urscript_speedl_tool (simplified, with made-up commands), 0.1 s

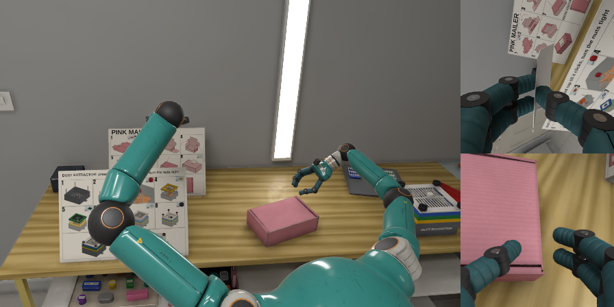R 302 816 1235, -76 62 -18, -42 -26 87, 30, tips 0 -24 145, 12 23 147, -12 23 146. L -223 488 1020, -35 57 74, 24 82 -52, 0, tips 0 5 145, 12 -7 147, -12 -8 146. Base. Camera 944, 1 48 88, 100 -3 0

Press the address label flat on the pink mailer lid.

right: speedl(in_tool([0.000, 0.000, 0.000, 0.00, 0.00, 0.00]), a=5)
right: rq_move(194)
right: set_thumb([0.000, 0.000, 0.000])
right: set_index([0.000, 0.000, 0.000])
right: set_middle([0.000, 0.000, 0.000])
left: speedl(in_tool([0.000, 0.000, 0.000, 0.00, 0.00, 0.00]), a=5)
left: rq_move(255)
left: set_thumb([0.000, 0.000, 0.000])
left: set_index([0.000, 0.000, 0.000])
left: set_middle([0.000, 0.000, 0.000])
set_base([0.000, 0.000, 0.00])
